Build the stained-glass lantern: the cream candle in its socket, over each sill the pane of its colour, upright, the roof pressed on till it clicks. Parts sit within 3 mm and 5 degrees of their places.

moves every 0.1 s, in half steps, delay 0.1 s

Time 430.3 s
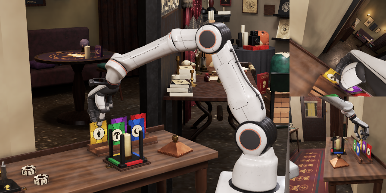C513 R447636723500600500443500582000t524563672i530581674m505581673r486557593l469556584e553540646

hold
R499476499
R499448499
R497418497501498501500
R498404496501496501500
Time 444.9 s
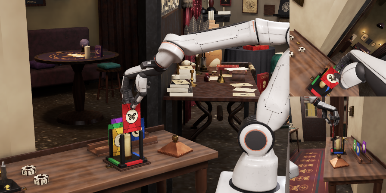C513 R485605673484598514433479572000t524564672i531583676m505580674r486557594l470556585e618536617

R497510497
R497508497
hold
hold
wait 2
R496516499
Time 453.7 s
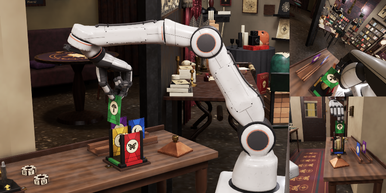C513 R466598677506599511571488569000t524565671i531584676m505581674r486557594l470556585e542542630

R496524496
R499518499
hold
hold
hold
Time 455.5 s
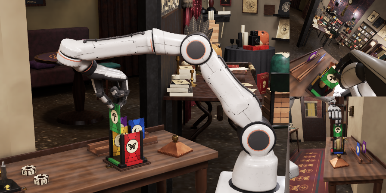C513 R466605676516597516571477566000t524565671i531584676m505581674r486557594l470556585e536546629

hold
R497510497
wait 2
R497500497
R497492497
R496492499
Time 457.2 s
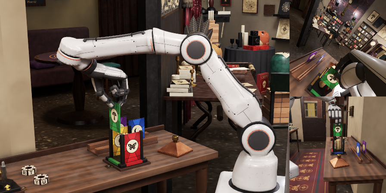C513 R466604675516597516571477566000t525565671i531584676m505581674r486557594l470556585e536546629

R499508499
R497508497
R497508497
R497508497
R496506499
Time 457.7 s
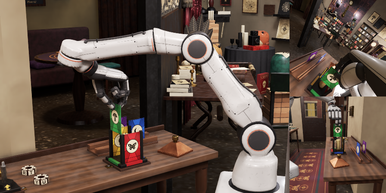C513 R466606676517597516570477567000t525565671i531584676m505581674r486557594l470556585e537546629

hold
hold
hold
hold
R497516497
R497534497
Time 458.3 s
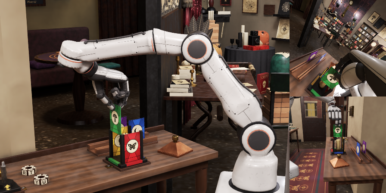C513 R466607675517597516570477567000t525565671i531584676m505581674r486557594l470556585e537546629

R497554500
R497566500
R496574499
R497574497
R499568499
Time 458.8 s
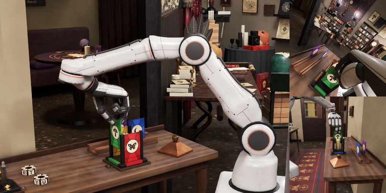C513 R467625676517597516570476567000t525565671i531584676m505581674r486557594l470556585e535548629

R499556499
R499536499
R499522499
hold
hold
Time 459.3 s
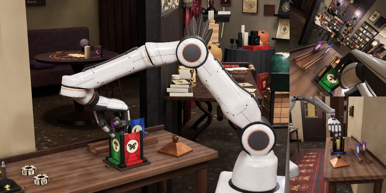C513 R467634676517597516570477567000t525565671i531584676m505581674r486557594l470556585e533549629

R497502500
hold
Rt502518492i499490497m501493497
Rt501506498i500497499m500497499
Rt500499500i500501500m500501500
Rt500499500i500501500
Ri500501500m500501500
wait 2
R497494497t499491501i500506500m500507501
R499482499t498481503i501508501m502510502
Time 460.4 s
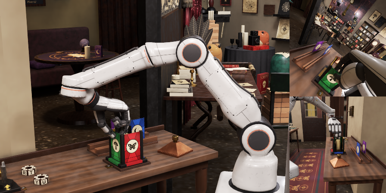C513 R467634676517597516570477567000t525563672i531586677m505582674r486557594l470556585e533549629

R500458506500496500500t497479504i502508501m503510503
R503440517499488501500t498487503i502503501m503505502
R513444542494470500500i501499501m502501502
R522464567492452500500m501499501
R528486578492444500500
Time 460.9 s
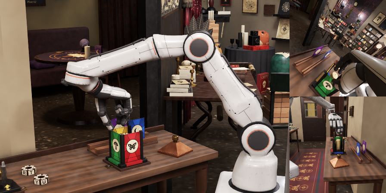C513 R469621682514598516558479579030t522541676i533593678m508593678r486557594l470556585e546541630

R530496580492440500500t500499501
R528500578490438502500
R527500577492440503500
R528500578492440503500
R527502580492440503500
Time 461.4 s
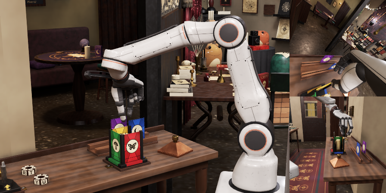C513 R476620702507599511513489599030t521540677i533592678m509592678r486557594l470556585e566533631

R525502576492442503500
R524500569494446503500
R522502564494454503500
R519506562494460503500
R516510556496464504500
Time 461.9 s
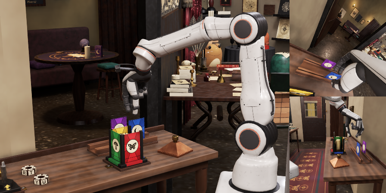C513 R484621721502600503462498592030t521540677i533592678m509592678r486557594l470556585e579531631

R511516543499474504500
R507530525500484503500
R499534507
R497526500
R497514497
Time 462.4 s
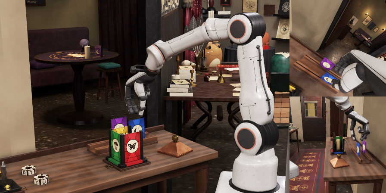C513 R487626731500600500443500582030t521540677i533592678m509592678r486557594l470556585e577531635

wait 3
R496502499
hold
hold
R497506497
R497524497
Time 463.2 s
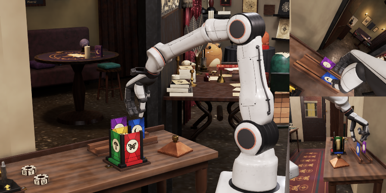C513 R487627731500600500444500583030t521540677i533592678m509592678r486557594l470556585e577531635

R497544497
R499544499
R499530499
R497516497
hold
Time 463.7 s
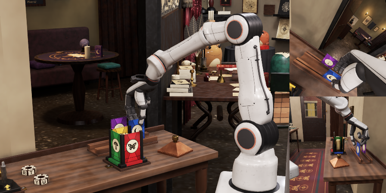C513 R487635731500600500443500582030t521540677i533592678m509592678r486557594l470556585e575532637

hold
hold
Rt501516498i498492499m498491497
Rt503524494i498489497m498489496
Rt503524493i498489496m498489495
Rt504523492i499489496m499489495
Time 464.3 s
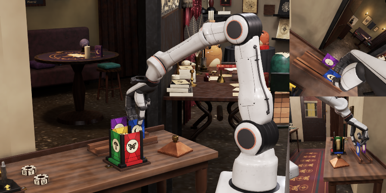C513 R487636731500600500444500583004t523558674i531583676m507583675r486557594l470556585e575532637

Rt503520493i499489496m500490495
Rt503521491i499489496m500490495
Rt503525487
Rt503526486
Rt503525487m501489494
